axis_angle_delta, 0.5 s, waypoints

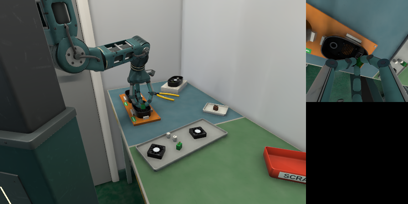R 337 -116 867, -18 -11 -98, -82 -54 21, 15, tips 0 -11 149, 17 10 152, -15 8 151. Base. Camera -333 -347 1210, 87 23 -43, 24 -97 -4

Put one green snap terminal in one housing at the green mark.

position: -0.3 -0.2 -1.3; rotation: 0.00 -0.30 0.95 0.6; gripper: 0.0; thumb: 0.0 0.0 0.0; index: -0.9 -0.5 -0.4; middle: 0.9 -0.5 -0.4
base: 0.0 0.0 0.0
